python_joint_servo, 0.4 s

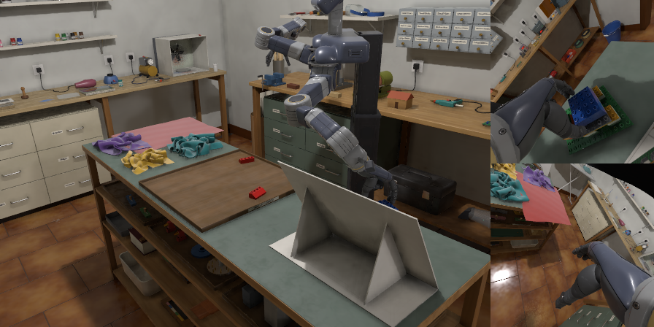R joints 16 112 76 100 -79 -115 -110, 302 -497 312, 0 0 -100, 100 0 0, 96, tips 15 -12 123, 21 106 124, 4 106 125, -13 107 122, -28 104 102. L joints 75 80 82 36 -117 -89 94, -60 732 102, -3 -2 -100, 92 38 -4, 72, tips 15 -3 124, 24 -90 126, 6 -90 125, -10 -41 62, -21 -39 56. Torso joints 614. Base. Camera 171 1853 707, 14 -91 -39, -99 -13 -5
right.servo_j([0.275, 1.951, 1.329, 1.754, -1.384, -2.011, -1.922])
right.gripper.move(0.096)
right.move_thumb(0.015, -0.012, 0.123)
right.move_index(0.021, 0.106, 0.124)
right.move_middle(0.004, 0.106, 0.125)
right.move_ring(-0.013, 0.107, 0.122)
right.move_little(-0.028, 0.104, 0.102)
left.servo_j([1.302, 1.400, 1.438, 0.627, -2.045, -1.548, 1.636])
left.gripper.move(0.072)
left.move_thumb(0.015, -0.003, 0.124)
left.move_index(0.024, -0.090, 0.126)
left.move_middle(0.006, -0.090, 0.125)
left.move_ring(-0.010, -0.041, 0.062)
left.move_little(-0.021, -0.039, 0.056)
torso.move(0.614)
base.move(0.000, 0.000, 0.000)

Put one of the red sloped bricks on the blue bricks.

right.servo_j([0.275, 1.953, 1.328, 1.751, -1.385, -2.012, -1.920])
left.servo_j([0.952, 1.419, 1.471, 1.088, -2.038, -1.365, 1.279])
left.gripper.move(0.076)
left.move_thumb(0.015, -0.001, 0.124)
left.move_index(0.024, -0.092, 0.126)
left.move_middle(0.006, -0.092, 0.125)
left.move_ring(-0.010, -0.041, 0.065)
left.move_little(-0.021, -0.039, 0.058)
torso.move(0.612)
